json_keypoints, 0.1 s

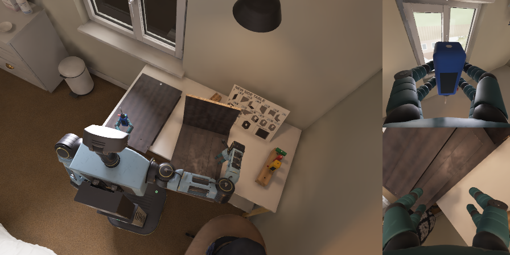R 366 -527 948, 5 14 -99, 73 -68 -6, 84, tips 19 -50 131, 19 50 131, -19 50 131, -19 -50 131. L 409 155 952, 93 25 26, -26 97 -2, 34, tips 19 27 131, 19 -23 129, -19 -24 129, -19 27 132. Base. Camera -172 -333 2448, 41 4 -91, 27 -96 8
{"right": {"points": [360.5, -544.0, 1066.7, 328.1, -492.1, 951.2, 404.1, -562.2, 944.8], "thumb": [18.8, -50.1, 130.7], "index": [18.6, 49.7, 131.4], "middle": [-18.6, 49.8, 131.4], "ring": [-18.6, -49.8, 131.3]}, "left": {"points": [297.1, 124.5, 920.9, 402.1, 181.1, 951.3, 416.0, 128.8, 952.2], "thumb": [19.0, 27.1, 130.9], "index": [18.6, -23.2, 128.9], "middle": [-18.6, -23.6, 129.2], "ring": [-18.6, 26.8, 131.9]}, "base": [0.0, 0.0, 0.000]}

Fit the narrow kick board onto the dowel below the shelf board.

{"right": {"points": [348.1, -536.1, 1034.9, 322.7, -481.8, 918.7, 382.4, -566.6, 912.5], "thumb": [18.8, -50.2, 131.2], "index": [18.6, 50.1, 131.3], "middle": [-18.6, 50.2, 131.3], "ring": [-18.6, -50.1, 131.3]}, "left": {"points": [296.9, 124.5, 921.5, 403.7, 173.9, 952.1, 413.8, 136.0, 952.8], "thumb": [18.4, -14.4, 109.7], "index": [17.6, 27.9, 82.9], "middle": [-19.6, 27.3, 84.2], "ring": [-19.6, -29.3, 91.9]}, "base": [-0.1, 0.0, 0.000]}
